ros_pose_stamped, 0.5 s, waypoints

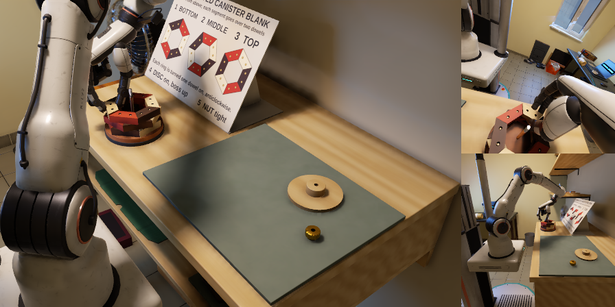R 339 403 84, -5 -18 -98, -97 26 1, 21, tips 22 45 176, 33 88 178, 9 87 177, -14 61 79, -31 60 72. Base. Camera -53 -600 661, 50 65 -57, 80 -60 2
pose: {position: {x: 0.3387, y: 0.4032, z: 0.0839}, orientation: {x: 0.607, y: -0.789, z: 0.054, w: 0.076}}
gripper: {position: 0.0213}
thumb: {thumb_x: 0.0216, thumb_y: 0.0450, thumb_z: 0.1760}
index: {index_x: 0.0333, index_y: 0.0878, index_z: 0.1775}
middle: {middle_x: 0.0087, middle_y: 0.0875, middle_z: 0.1771}
ring: {ring_x: -0.0141, ring_y: 0.0610, ring_z: 0.0794}
little: {little_x: -0.0312, little_y: 0.0596, little_z: 0.0724}
base: {forward: 0.0000, left: 0.0000, turn_left: 0.000}

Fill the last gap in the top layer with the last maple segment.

pose: {position: {x: 0.3385, y: 0.4032, z: 0.0818}, orientation: {x: 0.608, y: -0.789, z: 0.053, w: 0.075}}
gripper: {position: 0.0230}
thumb: {thumb_x: 0.0216, thumb_y: 0.0438, thumb_z: 0.1761}
index: {index_x: 0.0336, index_y: 0.0889, index_z: 0.1776}
middle: {middle_x: 0.0088, middle_y: 0.0885, middle_z: 0.1772}
ring: {ring_x: -0.0143, ring_y: 0.0614, ring_z: 0.0790}
little: {little_x: -0.0303, little_y: 0.0586, little_z: 0.0731}
base: {forward: -0.0002, left: -0.0002, turn_left: 0.000}
